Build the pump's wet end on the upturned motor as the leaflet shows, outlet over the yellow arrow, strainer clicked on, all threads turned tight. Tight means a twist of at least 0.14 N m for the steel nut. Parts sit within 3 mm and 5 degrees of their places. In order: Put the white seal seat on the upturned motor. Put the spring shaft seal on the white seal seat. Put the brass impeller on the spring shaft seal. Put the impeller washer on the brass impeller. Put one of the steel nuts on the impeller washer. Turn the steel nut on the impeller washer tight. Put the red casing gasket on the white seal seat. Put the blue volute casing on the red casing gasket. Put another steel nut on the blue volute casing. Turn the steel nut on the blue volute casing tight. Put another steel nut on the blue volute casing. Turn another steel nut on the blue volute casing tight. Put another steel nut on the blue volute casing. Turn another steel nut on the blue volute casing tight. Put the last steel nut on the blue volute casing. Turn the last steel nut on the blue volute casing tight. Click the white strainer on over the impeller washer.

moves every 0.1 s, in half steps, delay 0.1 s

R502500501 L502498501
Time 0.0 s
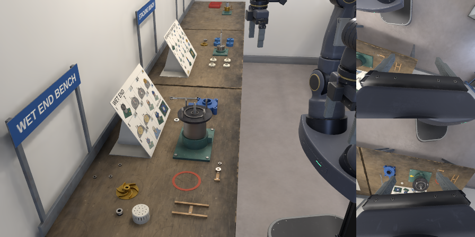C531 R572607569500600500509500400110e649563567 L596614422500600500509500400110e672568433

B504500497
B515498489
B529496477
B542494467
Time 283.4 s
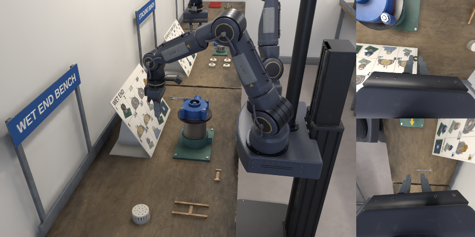C531 R516624635500600500400500503025e593567622 L477667537499600500491500400012e537573504

L604470562498412499500
L607476565498410499500
L610482565501408498500
L607492562501410498500
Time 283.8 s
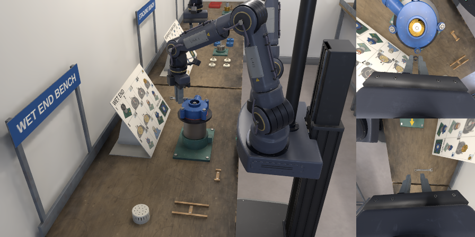C531 R516624635500600500400500503025e593567622 L498661551500600500553500415012e552567508

L598500557500418500500e564494532
L584506549500430500500e559498533
L571512540500440500500
L554512532501452498500
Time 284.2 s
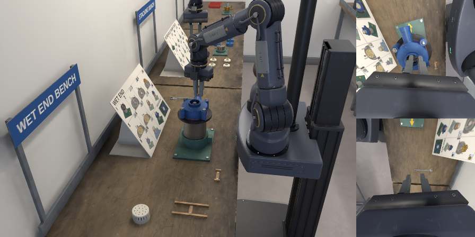C531 R516624635500600499400500503025e593567622 L518661563500600500590500456012e566565514

L539512522501466498500
L522506511500482500500
L512502502500492500500
hold
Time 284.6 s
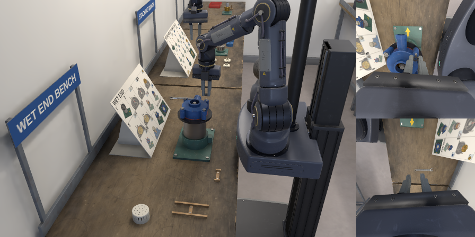C531 R516624635500600499400500503025e593567622 L525664567500600499597500476012e572566518

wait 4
L503500497
hold
hold
hold
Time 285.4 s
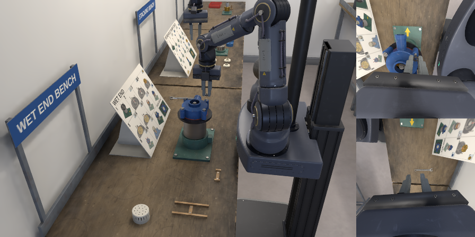C531 R516624635500600499400500503025e593567622 L525664567500600500597500477012e572566518

L503500497502482501500
L503502497502460501500
L503504497500440500500
L503506497500430500500
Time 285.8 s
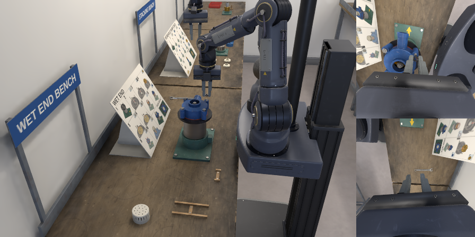C531 R516624635500600499400500503025e593567622 L525664567500600500600500495012e573566519

L501508498500434500500
L503508497500444500500
L503508497500462500500
L503510497500478500500
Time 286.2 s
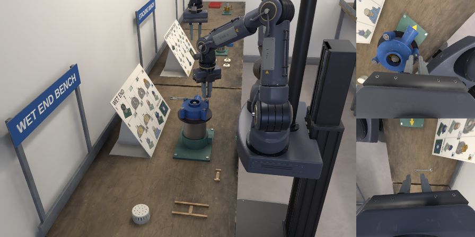C531 R516624635500600499400500503025e593567622 L525666567500600500592500539012e577567523

L501512498
L501512498
hold
hold
